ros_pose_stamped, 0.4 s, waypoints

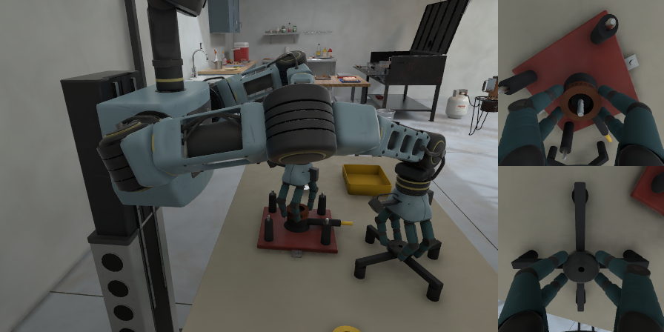R 564 -97 53, 0 0 -100, -42 91 0, 37, tips 19 -25 131, 19 28 131, -19 28 131, -19 -27 131. L 347 25 61, -1 0 -100, 49 87 0, 48, tips 18 32 131, 19 -32 131, -19 -32 131, -19 32 131. Base. Camera 328 -699 474, -13 92 -38, 99 13 -2
right_pose: {position: {x: 0.5642, y: -0.0974, z: 0.0530}, orientation: {x: 0.217, y: -0.976, z: -0.001, w: 0.001}}
right_gripper: {position: 0.0367}
right_thumb: {thumb_x: 0.0189, thumb_y: -0.0253, thumb_z: 0.1307}
right_index: {index_x: 0.0186, index_y: 0.0275, index_z: 0.1311}
right_middle: {middle_x: -0.0186, middle_y: 0.0276, middle_z: 0.1311}
right_ring: {ring_x: -0.0186, ring_y: -0.0274, ring_z: 0.1310}
left_pose: {position: {x: 0.3467, y: 0.0246, z: 0.0612}, orientation: {x: -0.254, y: -0.967, z: 0.000, w: 0.003}}
left_gripper: {position: 0.0480}
left_thumb: {thumb_x: 0.0182, thumb_y: 0.0319, thumb_z: 0.1313}
left_index: {index_x: 0.0186, index_y: -0.0323, index_z: 0.1311}
left_middle: {middle_x: -0.0186, middle_y: -0.0325, middle_z: 0.1314}
left_ring: {ring_x: -0.0186, ring_y: 0.0324, ring_z: 0.1310}
base: {forward: 0.0000, left: 0.0000, turn_left: 0.000}

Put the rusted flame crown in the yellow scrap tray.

right_pose: {position: {x: 0.5640, y: -0.0978, z: 0.0650}, orientation: {x: 0.216, y: -0.976, z: -0.001, w: 0.001}}
right_gripper: {position: 0.0622}
right_thumb: {thumb_x: 0.0188, thumb_y: -0.0384, thumb_z: 0.1307}
right_index: {index_x: 0.0186, index_y: 0.0389, index_z: 0.1311}
right_middle: {middle_x: -0.0186, middle_y: 0.0395, middle_z: 0.1310}
right_ring: {ring_x: -0.0186, ring_y: -0.0394, ring_z: 0.1309}
left_pose: {position: {x: 0.3468, y: 0.0245, z: 0.0616}, orientation: {x: -0.255, y: -0.967, z: 0.000, w: 0.003}}
left_gripper: {position: 0.0388}
left_thumb: {thumb_x: 0.0187, thumb_y: 0.0266, thumb_z: 0.1304}
left_index: {index_x: 0.0186, index_y: -0.0245, index_z: 0.1302}
left_middle: {middle_x: -0.0186, middle_y: -0.0253, middle_z: 0.1296}
left_ring: {ring_x: -0.0186, ring_y: 0.0246, ring_z: 0.1301}
base: {forward: 0.0001, left: 0.0001, turn_left: 0.000}
